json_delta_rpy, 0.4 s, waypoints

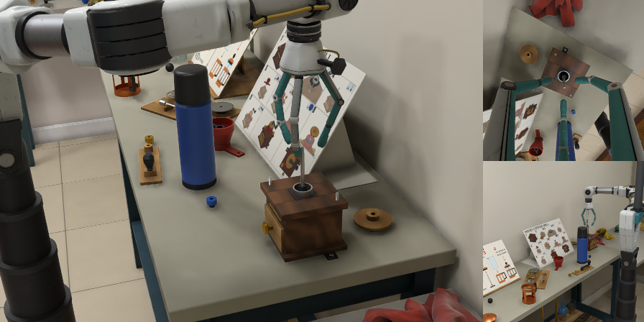R 503 -450 212, -1 -1 -100, -96 26 1, 56, tips 0 -35 200, 30 17 200, -30 17 200. Base. Camera -61 -1370 733, 38 80 -46, 89 -45 -4

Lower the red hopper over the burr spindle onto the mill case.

{"arm": {"position": {"x": 15.2, "y": 79.2, "z": 13.7}, "rotation": {"roll": 0.0, "pitch": 0.1, "yaw": 8.0}, "grip": 0.54, "thumb": {"thumb_x": 0.0, "thumb_y": -18.9, "thumb_z": -0.2}, "index": {"index_x": 17.0, "index_y": 9.6, "index_z": -0.1}, "middle": {"middle_x": -16.7, "middle_y": 9.6, "middle_z": -0.1}}, "base": {"forward": 0.0, "left": -0.1, "turn_left": 0.0}}
